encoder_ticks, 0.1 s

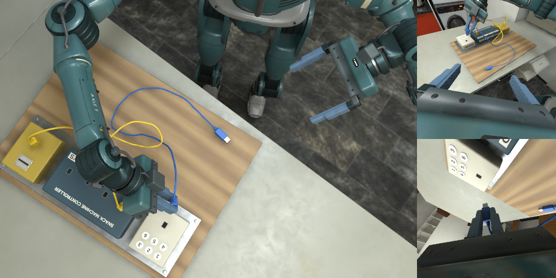R joints 93 29 -79 62 -69 71 98, 630 -97 1190, 21 60 -77, -87 -25 -43, 17. L joints 48 44 -6 141 -92 89 6, 357 125 1275, 47 -72 -51, -87 -46 -17, 110. Torso joints 493. Base. Camera 628 -25 2016, -18 -3 -98, -21 98 1
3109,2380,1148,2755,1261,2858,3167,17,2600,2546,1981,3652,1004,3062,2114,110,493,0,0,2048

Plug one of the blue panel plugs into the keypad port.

3133,2309,1120,2597,1278,2901,3368,0,2599,2546,1982,3651,1005,3062,2113,110,493,0,0,2048
